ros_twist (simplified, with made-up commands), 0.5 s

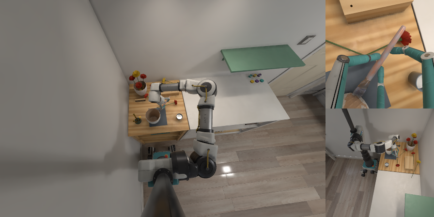R 567 -64 913, 32 -30 -90, -70 -72 0, 30, tips 0 -3 198, 26 16 200, -25 17 201. Base. Camera 72 -10 1853, 42 -3 -91, -8 -100 0

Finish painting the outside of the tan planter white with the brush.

twist: {linear: {x: -0.005, y: 0.004, z: 0.134}, angular: {x: -0.15, y: -0.14, z: -0.01}}
gripper: {position: 0.034}
thumb: {thumb_x: 0.000, thumb_y: 0.000, thumb_z: 0.000}
index: {index_x: 0.000, index_y: 0.000, index_z: 0.000}
middle: {middle_x: 0.000, middle_y: 0.000, middle_z: 0.000}
cmd_vel: {linear: {x: 0.000, y: 0.000}, angular: {z: 0.000}}
